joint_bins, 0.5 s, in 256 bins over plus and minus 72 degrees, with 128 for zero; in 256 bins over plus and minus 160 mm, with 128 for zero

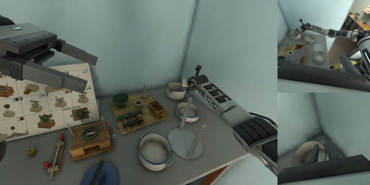R joints 58 25 -34 45 -158 38 23, 756 -364 92, 84 -15 -52, -18 -98 0, 32. L joints 59 27 -7 122 -76 98 -3, 345 82 374, 8 -88 -47, -100 -9 0, 110. Torso joints 389. Base. Head -4 34. Camera 128 -6 461, 83 -6 -56, -7 -100 0

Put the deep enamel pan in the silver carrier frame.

127 126 127 121 128 120 127 74 128 128 128 128 128 128 128 255 128 128 128 128 128 128
